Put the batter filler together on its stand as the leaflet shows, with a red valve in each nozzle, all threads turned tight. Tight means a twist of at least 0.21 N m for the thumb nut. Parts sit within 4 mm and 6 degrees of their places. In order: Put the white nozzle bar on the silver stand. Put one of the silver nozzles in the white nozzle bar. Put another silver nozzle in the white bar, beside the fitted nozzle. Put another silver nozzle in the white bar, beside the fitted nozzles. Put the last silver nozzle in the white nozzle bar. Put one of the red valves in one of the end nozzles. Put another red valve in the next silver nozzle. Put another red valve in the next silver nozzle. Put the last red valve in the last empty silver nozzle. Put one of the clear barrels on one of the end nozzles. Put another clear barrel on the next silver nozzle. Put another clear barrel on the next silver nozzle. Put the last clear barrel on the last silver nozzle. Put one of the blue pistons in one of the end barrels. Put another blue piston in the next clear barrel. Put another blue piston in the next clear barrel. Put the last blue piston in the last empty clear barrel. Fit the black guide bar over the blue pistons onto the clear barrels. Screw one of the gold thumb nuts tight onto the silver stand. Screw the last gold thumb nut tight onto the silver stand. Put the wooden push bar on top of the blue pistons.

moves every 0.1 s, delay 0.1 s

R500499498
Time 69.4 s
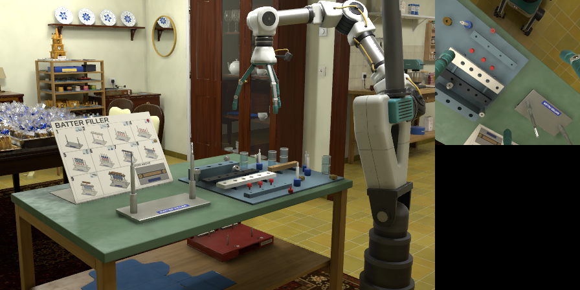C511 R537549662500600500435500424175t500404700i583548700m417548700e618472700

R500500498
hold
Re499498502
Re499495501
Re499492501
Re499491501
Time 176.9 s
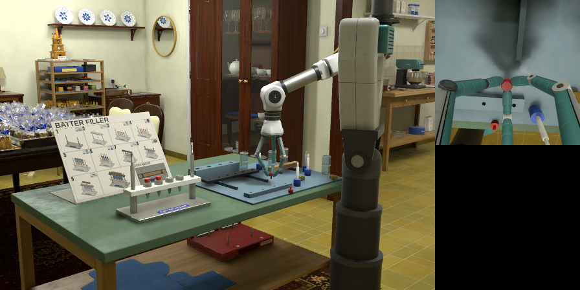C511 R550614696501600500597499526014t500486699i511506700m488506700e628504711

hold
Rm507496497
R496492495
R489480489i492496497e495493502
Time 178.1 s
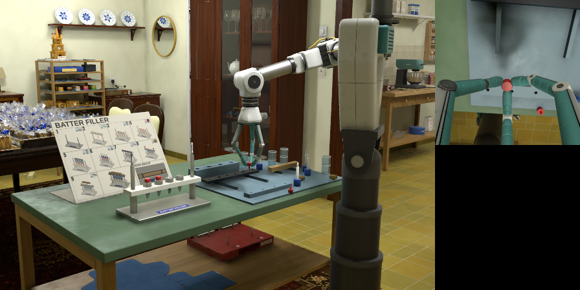C511 R525599675501600499597500525013t500486699i511506699m489506699e605503712

R447477451e437496486
R447477451e438494483
R447477451499500501500
R447477451
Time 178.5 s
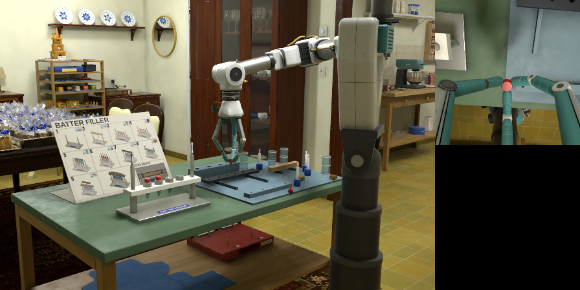C511 R508592660501600498597500525013t500486699i511506699m489506699e584502708

R448477451
R447476451
R447476451
R447476450499500501500
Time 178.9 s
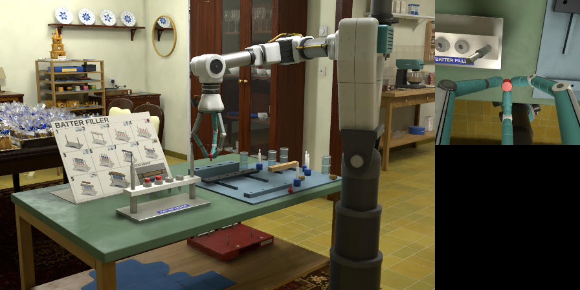C511 R492585645501600498597500525013t500486699i511506699m489506699e564500700

R448478452
R449481455
R452490466
R456503482
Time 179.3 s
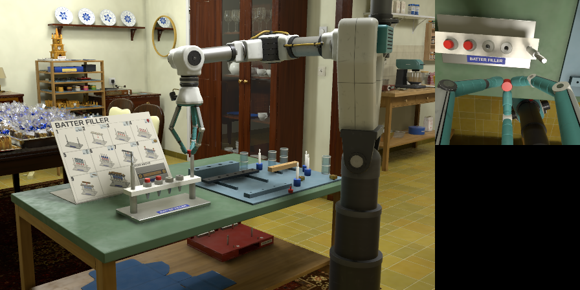C511 R475579631500600497597500525013t500486699i511506699m489506699e547499688

R463519499
R468533514
R476539519
R485537515
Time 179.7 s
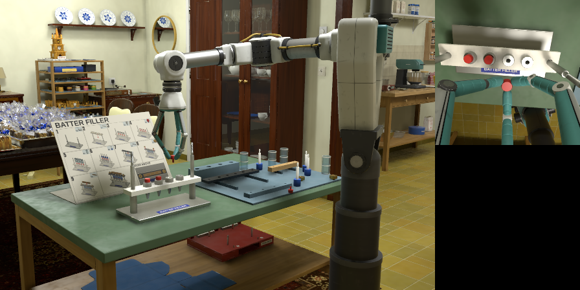C511 R463585630501600497597500525013t500486699i511506699m489506699e539501679

R494528508500500501500t500506499i492495497m508495498
R498516502
hold
Rm508495497
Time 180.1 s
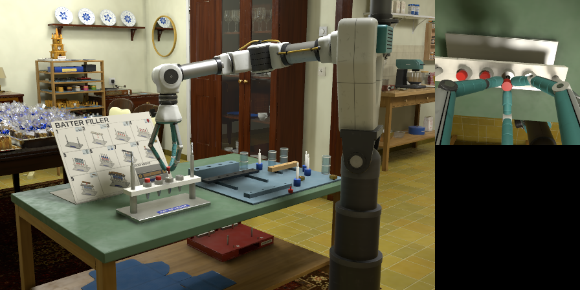C511 R460594634500600496597501526013t500486699i511506699m489506700e538507677

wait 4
R501499499
hold
hold
R502501499
R502502499499500499500
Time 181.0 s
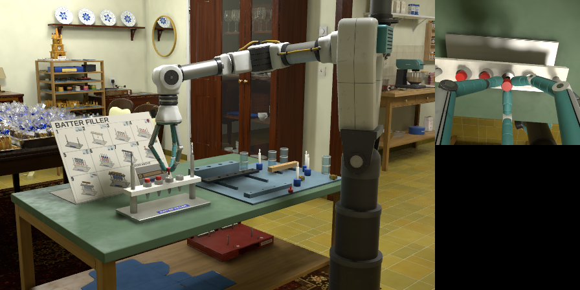C511 R460594634500600496597501526013t500486699i511506699m489506700e538507677

R502504499
R501505500
R501507499
R501508499
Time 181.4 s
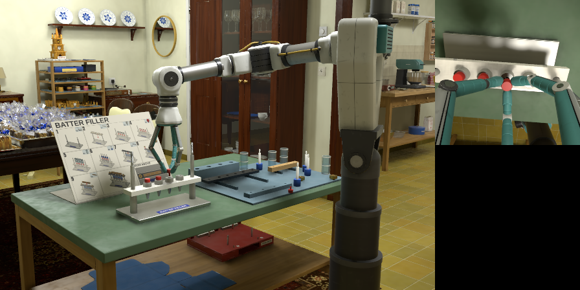C511 R460596634501600495597501525013t500486699i511506699m489506700e538508677

R501509498
R501509498
hold
hold
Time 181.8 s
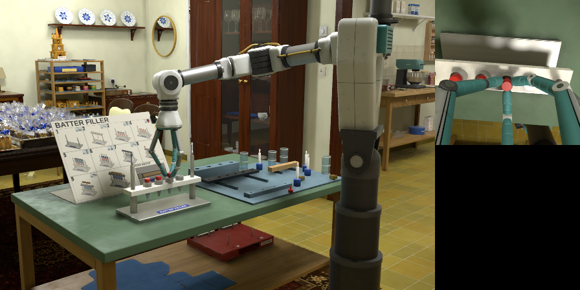C511 R460599634501600495597501526013t500486699i511506699m489506700e538510676

R500500499
hold
hold
hold
Rt500505499i494496498m506496498
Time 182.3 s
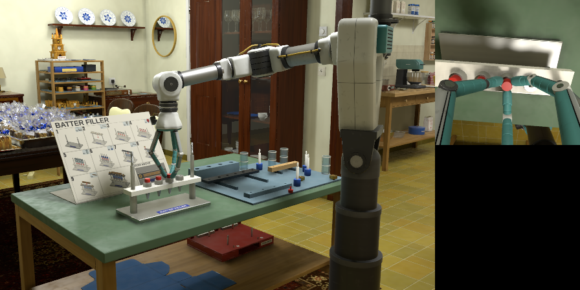C511 R460600634501600495597501526013t500486699i511506699m489506700e538510676

Rt500502499i498499499m502499499
Rt500499500i501500500m499500500
Rt500499500i501501500m499501500
Rt500498500i501501500m498501500
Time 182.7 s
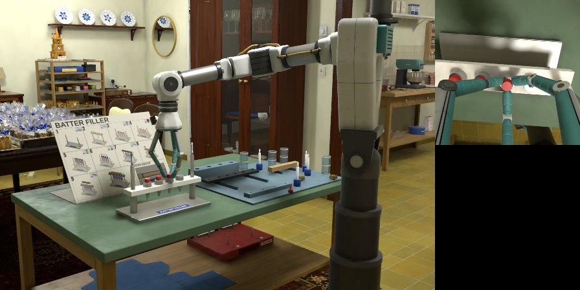C511 R460600634501600495597501526016t500485699i512507700m488507700e538510676

Rt500497500i502501500m498501500
Rt500495500i505503500m495503500
hold
Rt500498500
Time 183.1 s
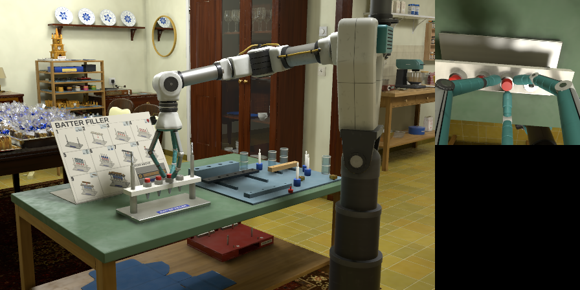C511 R460600634501600495597501526024t500480700i515509700m484509700e538510676

hold
R501498499
R501491499e501493502
R503483497
R514481486500498500500
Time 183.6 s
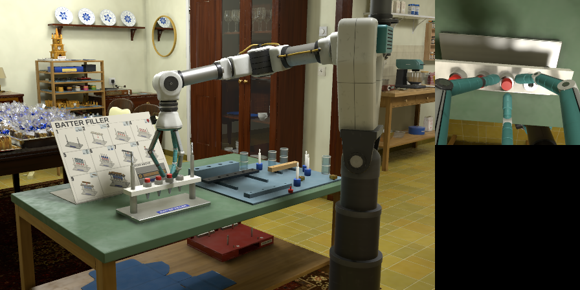C511 R460599634501600495597501525028t500479700i517510700m482510700e538510676

R528484475500497500500
R540489471500496500500
R547492475501496500500
R552496484501494500500
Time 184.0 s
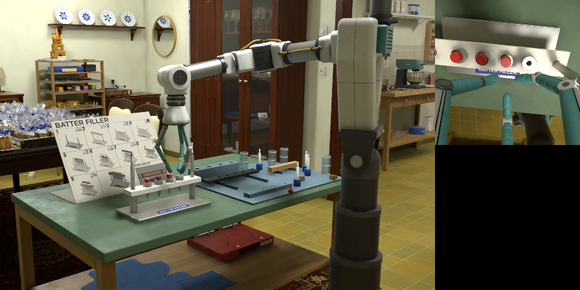C511 R468594627500600495596501528028t500479700i517510700m482510700e540506679

R556499494501493500500
R559503507500493499500
R562505517500493499500
R564508527501493499500
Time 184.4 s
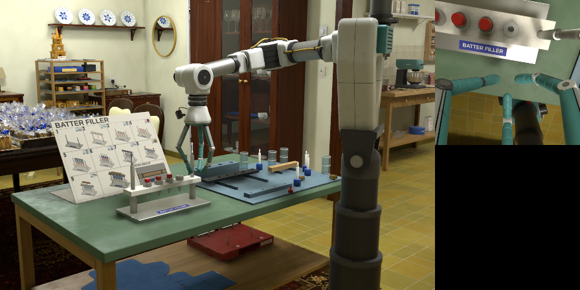C511 R485594627500600497594501535028t500479700i517510700m482510700e548505687

R565510532501492499500
R565511536501492499500
R566511537501492499500e562497534
R566511537501492500500
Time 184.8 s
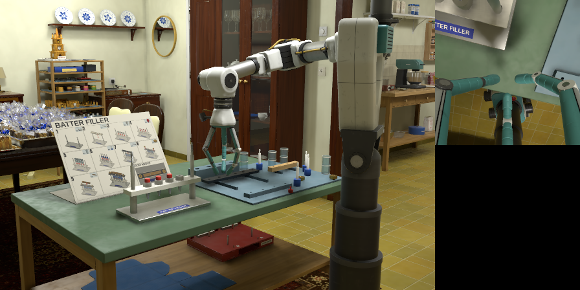C511 R506597637500600497590501543028t500479700i517510700m482510700e564505699

R565510537501492500500
R565511536501492500500
R565511537501492499500
R566511537501492499500
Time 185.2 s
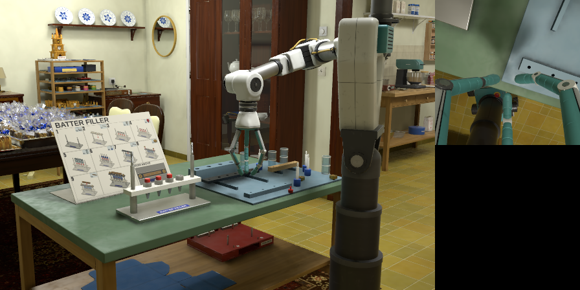C511 R526601649500600498586501550028t500479700i517510700m482510700e585504709

R565510537501493499500
R566510536501493499500
R565511536501493500500
R560515533501492500500
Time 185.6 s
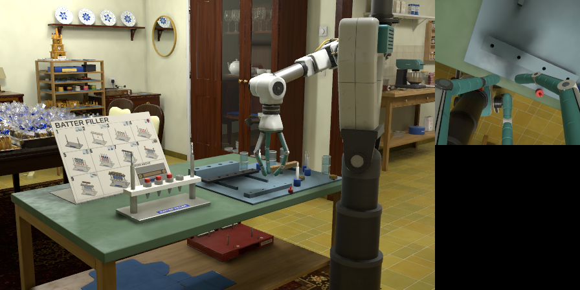C511 R547605662500600499582500557028t500479700i517510700m482510700e610503713

R553519529501493500500
R536524520
R520526510
R507519503
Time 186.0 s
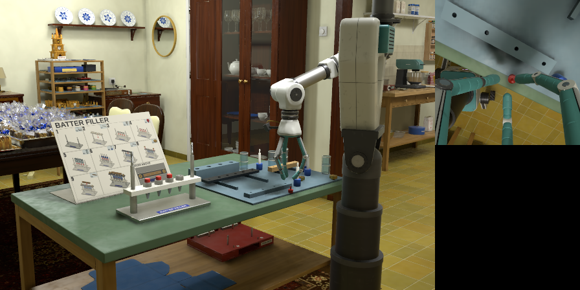C511 R562611671500600500578500563028t500479700i517510700m482510700e632502711

R502511500
hold
hold
hold
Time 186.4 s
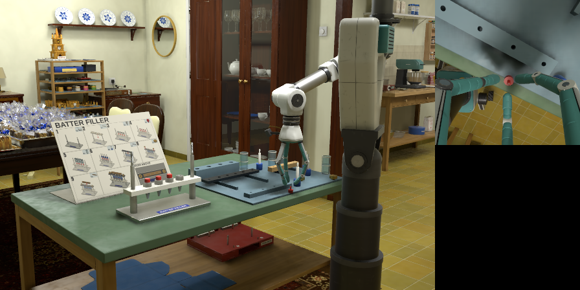C511 R563615671500600500578500563028t500479700i517510700m482510700e632504711

hold
R502504500
R504509501
R504514502
R503515501e498499501
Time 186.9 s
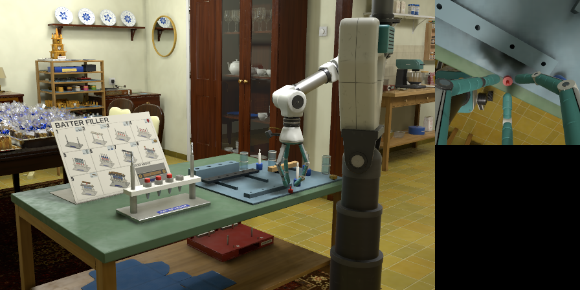C511 R564617672500600500578500563028t500479700i517510700m482510700e632504710

R501515500e496501501
R501514500e494500501
R501511499e498503500
Re500501500
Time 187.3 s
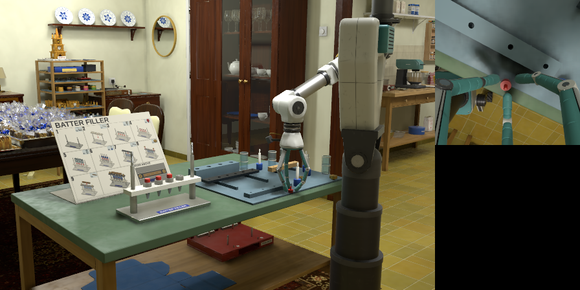C511 R564622672500600500578500563028t500479700i517510700m482510700e630504711

hold
Rt500503500i497498500m503498500
Rt500505500i496497500m505497500
Rt500505500
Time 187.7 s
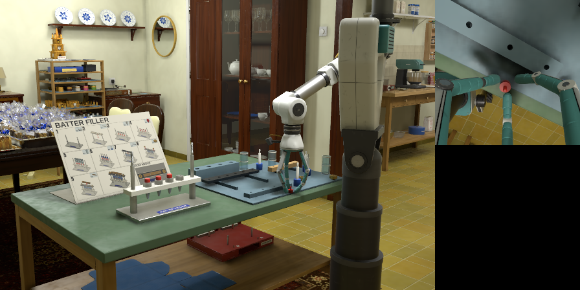C511 R564623673500600500578500563025t500481700i516509700m484509700e630505711

Rt500505500i496498500m505497500
Rt500505500i496498500m505497500
Rt500501500i496498500m501500499
Ri496498500
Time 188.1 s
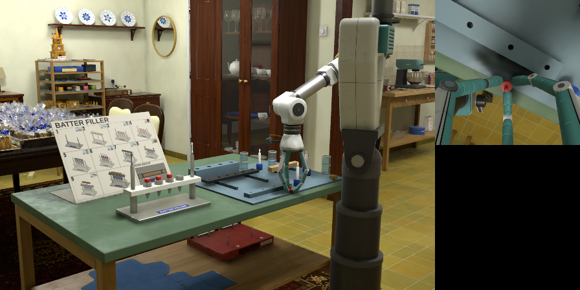C511 R564623672500600500578500563015t500485700i511506700m488508701e630505711

Rt500502499i499499499m503497498
Rt500506498i495497498m509494498
Ri496498498
R500499499m507495498
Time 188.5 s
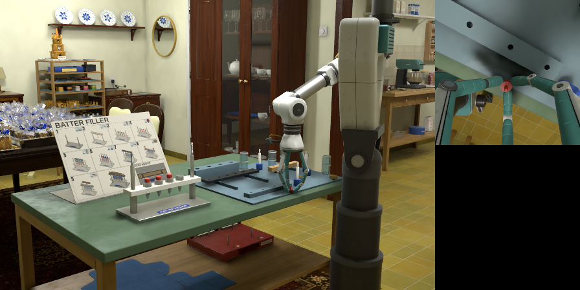C511 R564623672500600500578500563014t500486699i510506699m488507700e630505711

R500496499i495498499
R500491498
R500483498
R500476498
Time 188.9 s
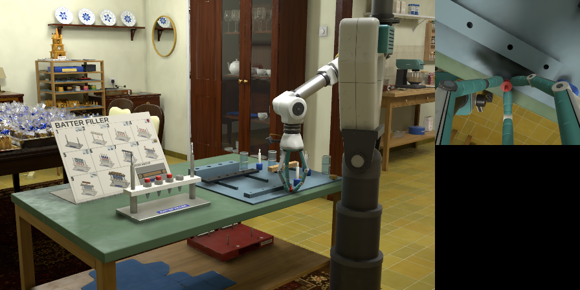C511 R564622673500600500578500563014t500486699i510506700m489507700e630504711

R500479498
hold
R501494499
hold
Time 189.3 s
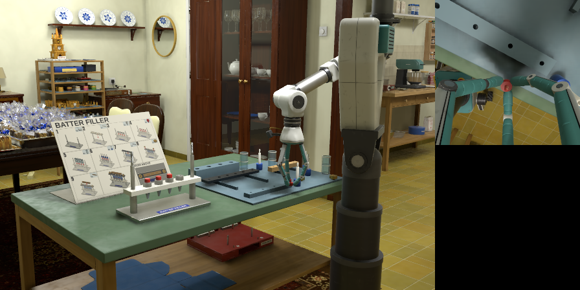C511 R564617672500600500578500563014t500486699i510506700m489507700e633503710

hold
hold
R496486500505504497500
R492475502509510495500
R486468505513514492500
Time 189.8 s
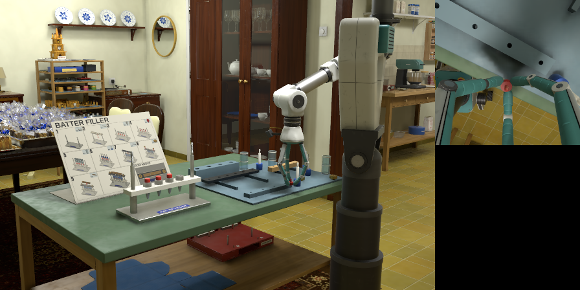C511 R564616673501600501578499562014t500486699i510506700m489507700e633503711

R482468508515517491500
R480470510516517490500
R478471511516518491500
R478471511516518491500t500505499i495497498m505494498
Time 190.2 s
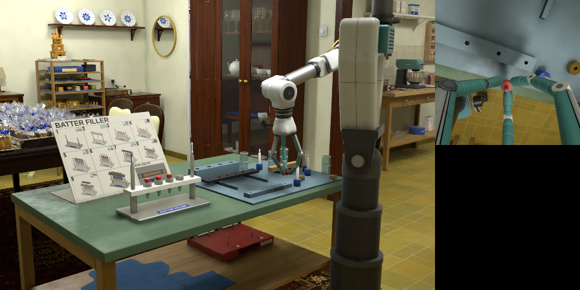C511 R560606676511598514586484548014t500486699i510506700m489507700e620502712

R478471511516518491500e448493499
R478472512516518490500
R478473512516518490500
R479475512516518490500
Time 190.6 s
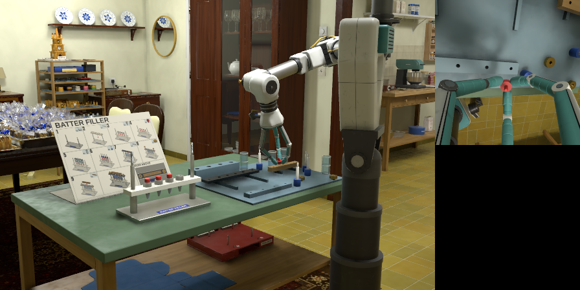C511 R554597681524593527591469526014t500485700i510506699m488507700e603501712

R480478511516517491500
R481483510516517491500e453494488
R482488509516517491500e451492485
R484493508516518490500e450488483
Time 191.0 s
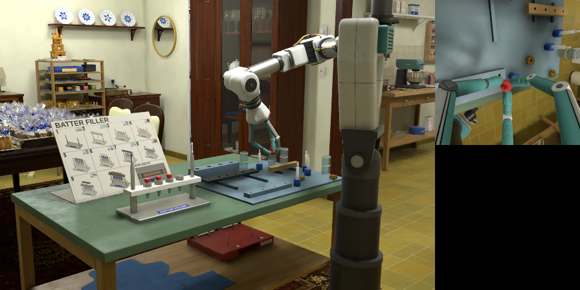C511 R548590686540585535590457502014t500485700i510505699m488507700e587499709

R485498507517518490500e451490481
R486505507517518491500e453495479
R487513507517517491500e453502476
R489523506516517491500e455514474
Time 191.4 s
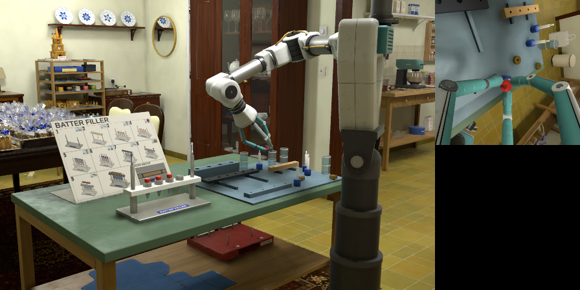C511 R544588689556573540583449476014t500485700i510505699m488507700e571496703

R491532505516517491500
R494541503516517492500
R496548501516517492500
R497553500516517492500
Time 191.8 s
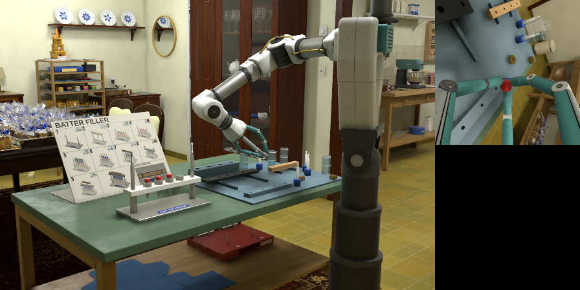C511 R542596691571559539570447452014t500485700i510506699m488507700e557503695

R498554500515517492500
R499552500514515493500
R500547500512512494500
R501537499508508496500i496497498m507496497
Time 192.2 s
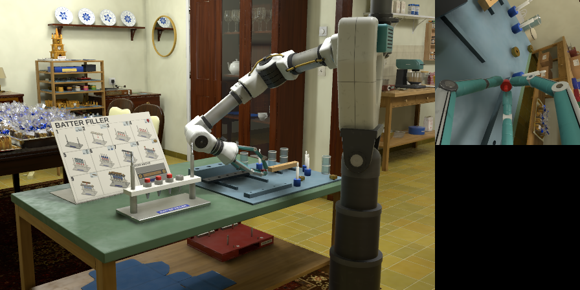C511 R542612691583545533554451432014t500485700i510505699m488507700e547520683

R501525499t500504499i497497499m505497498
Rt500501500i499499500m502499500
R500505499t500499500i500501500m499500500
Rt500499500i501501500m498500500
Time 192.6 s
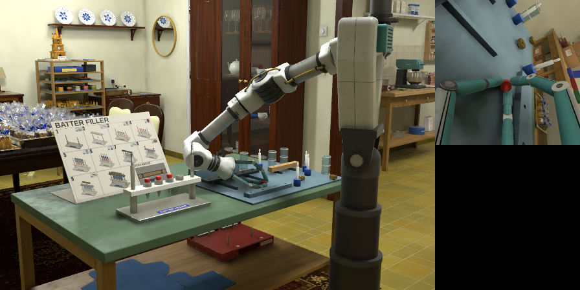C511 R542622691587540530547454425014t500485700i511505700m488507700e544531674

Rt500498500i501501500m497500500
Rt500496500i502501500m496500500
Rt500495500i503502500m495501500
Rt500494500m494501500
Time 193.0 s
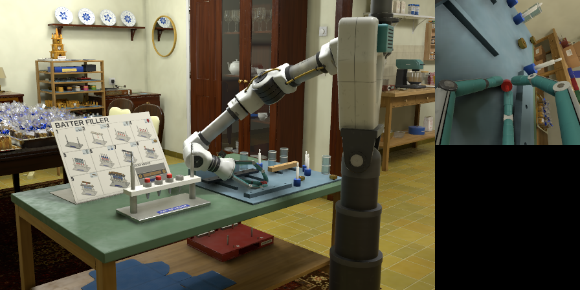C511 R542622691587540530547454425016t500485699i512507700m488509700e544532674

Rt500493501m493501501
Rm493500501
Rt500493502m493500501
Rm493500501
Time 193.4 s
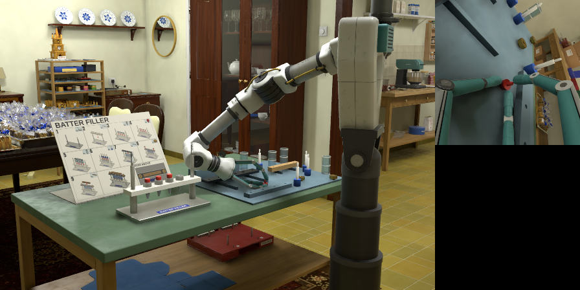C511 R542622691587540530547454425021t500483699i515508700m486510700e544531674

Rt500493502m492499501
R501501499t500492502
hold
Rm492499502
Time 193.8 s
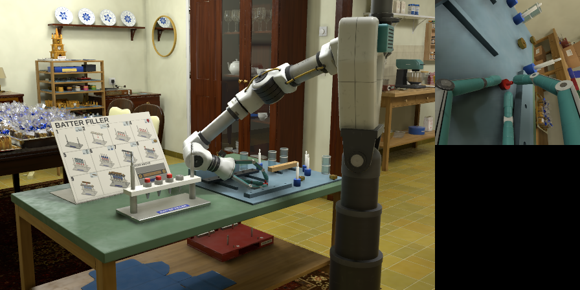C511 R542622691587540530547454425022t500482699i515508700m485510700e544531674

Rt500492502m491499502
R501500499
R501496499t500492502
R501491499499499501500t500492502m491499502
R501488499495495503500
R502486498491490505500t500497500
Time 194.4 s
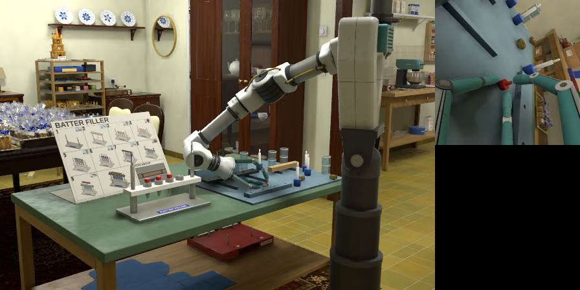C511 R542621691586540530548454425028t500476701i515508700m482509701e544530675

R503485498488486507500t500505499m498500500
R504485497486484508500t500508499i501501500m505501499
R504486498485484509500t500507499m507501498
R504487498485484509500m506500498
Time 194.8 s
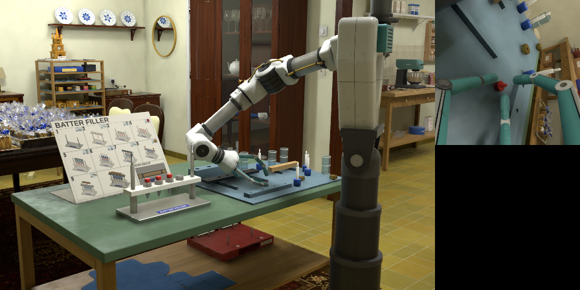C511 R542618692579549536560450437029t500478701i515509700m478509701e548522683

R504488498485483509500m503499499
R505489498485483509500m501500500
R505489499485483509500
R505490499485483509500
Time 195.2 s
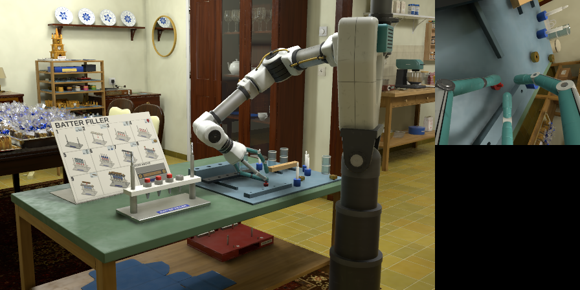C511 R542615692566563540575448459024t500481700i516509700m483509700e556512693

R505490500485483509500
R505490500485483509500
R506490501485483509500
R506490501485483509500t500499500i501501500
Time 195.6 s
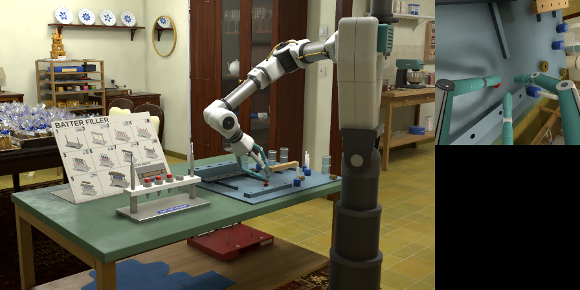C511 R543614692552576540585451482024t500481700i516509700m483510700e566505700

R506490501485483509500
R505490501485483509500i501500500
R505491501485483509500e548486517
R505491501485483509500i501500500m499500500e549486515
